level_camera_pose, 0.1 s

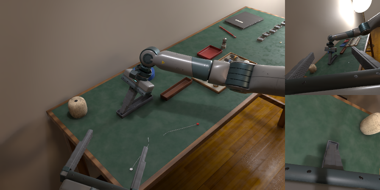R -118 778 836, -47 86 -20, -71 -23 66, 0. L -89 508 425, 23 7 97, 95 21 -24, 128. Camera 801, -3 64 77, 100 5 0
R470694459453586480429477566000 L478627356523507597595521476128

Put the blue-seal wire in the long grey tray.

R470695459453586480429477567007 L478627356523507597595522476128
